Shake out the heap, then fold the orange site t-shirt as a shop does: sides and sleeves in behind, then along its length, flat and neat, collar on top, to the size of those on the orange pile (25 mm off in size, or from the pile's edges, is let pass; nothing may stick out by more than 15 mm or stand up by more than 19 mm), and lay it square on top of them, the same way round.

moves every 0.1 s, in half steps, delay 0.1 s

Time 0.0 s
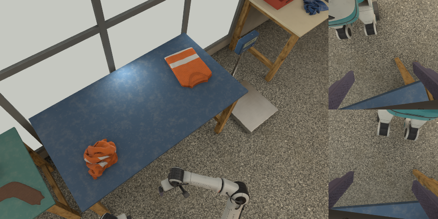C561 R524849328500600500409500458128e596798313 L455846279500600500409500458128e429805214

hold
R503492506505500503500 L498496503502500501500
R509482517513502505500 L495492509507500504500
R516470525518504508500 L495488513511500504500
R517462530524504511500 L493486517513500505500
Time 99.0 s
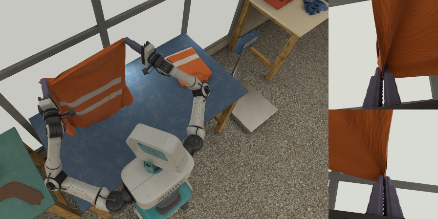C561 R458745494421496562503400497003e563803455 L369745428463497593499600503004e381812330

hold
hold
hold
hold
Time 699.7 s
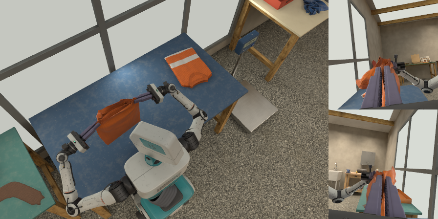C561 R466827451417479449447503585007e577885458 L419828414570479568569498428006e386885309

R515494490510502487500 L515496490490500510500
R515496490510502487500 L513496489491500511500
R518494489509500489500 L514494487491498511500
R518494489509500489500 L513496489491498511500
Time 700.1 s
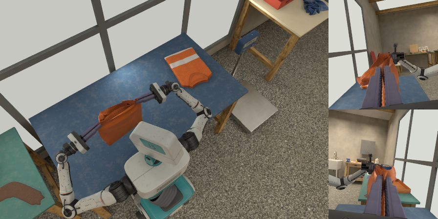C561 R469826448414491449449502586007e582878460 L422827412572490569569498428006e384878305

R516494488509502489500 L513496489491500511500
R516494488509502489500e524460502 L513496489490500510500
R517494491507502488500e522464501 L513496489490500510500
R517496491507502488500e515470502 L511496488491500511500
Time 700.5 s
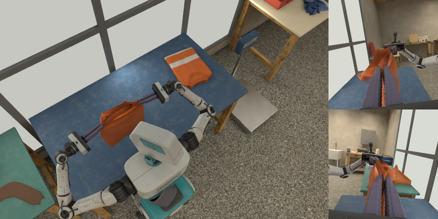C561 R473825446413502450450501587007e587870460 L425826409571501570570499429006e382871303

R514496492509500489500e512476502 L510496490491500511500
R514496492508500491500 L510496490492500509500
R513496493508500491500 L509498491493498508500
R511496492507502492500 L507498492493498508495
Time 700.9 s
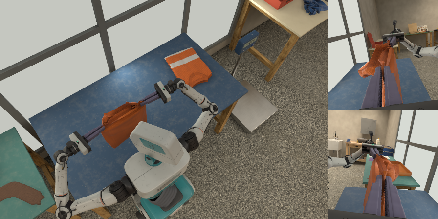C561 R476824444414511451451501587007e589865461 L427825407571511570570500429006e381866302

R510496494505502491500 L507498492494500506500
R510498494504500493500 L506498494495500504500
L502498497498500503500
L501498498499500502500
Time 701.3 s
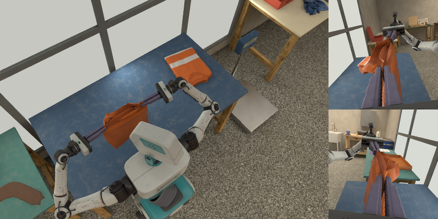C561 R478824443414518452452500588007e590862461 L428825406570517570571500429003e380863302

hold
hold
hold
hold
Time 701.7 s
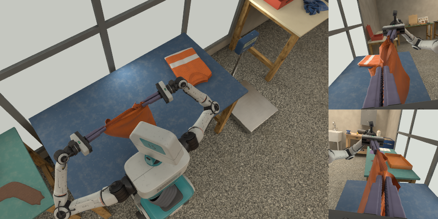C561 R478824443414518452451500587007e590862461 L429825406570517570571500429003e380863302

hold
hold
hold
hold
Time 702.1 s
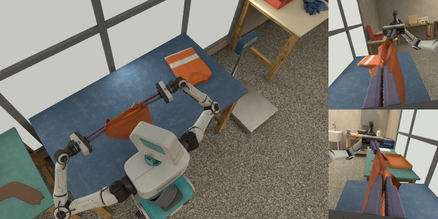C561 R478824443414518452451500587007e590862461 L429825406570517570571500429003e380863302

hold
hold
hold
hold
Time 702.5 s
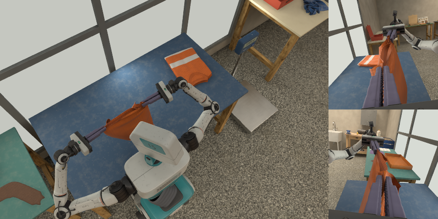C561 R478824443414518452451500587007e590862461 L429825406570517570571500429003e380863302

hold
hold
hold
hold
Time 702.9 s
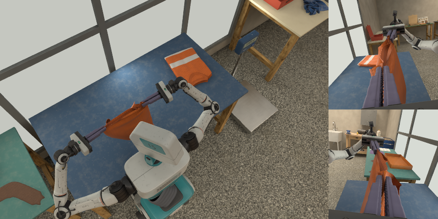C561 R478824443414518452451500587007e590862461 L429825406570517570571500429003e380863302

hold
hold
hold
hold
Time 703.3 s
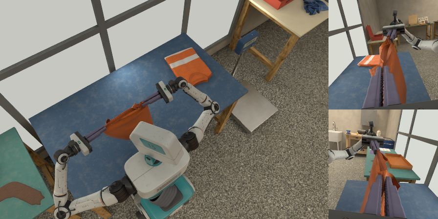C561 R478824443414518452451500587007e590862461 L429825406570517570571500429003e380863302

hold
hold
hold
hold
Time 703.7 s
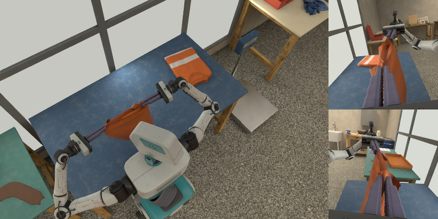C561 R478824443414518452451500587007e590862461 L429825406570517570571500429003e380863302

hold
hold
hold
hold
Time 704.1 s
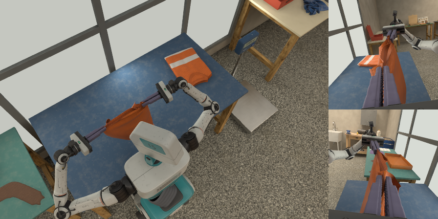C561 R478824443414518452451500587007e590862461 L429825406570517570571500429003e380863302

hold
hold
hold
hold
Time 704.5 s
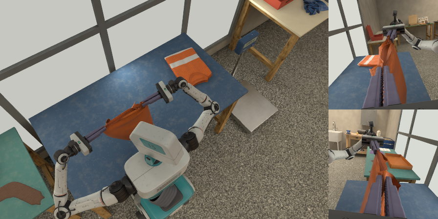C561 R478824443414518452451500587007e590862461 L429825406570517570571500429003e380863302

hold
R497500505 L495502504
R492502509500502500500 L492504509500498500500
R488502514 L490504513
R488502514 L489504512501498498500
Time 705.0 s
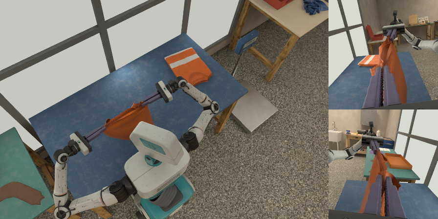C561 R477824444414518453452500588007e588863462 L428825407569517570571500430003e380864304

R488504516499502502500 L488504514501496498500
R488506516 L489504515
R488506516501502503500 L489504515500498500500
R486504517 L487506515500496500500
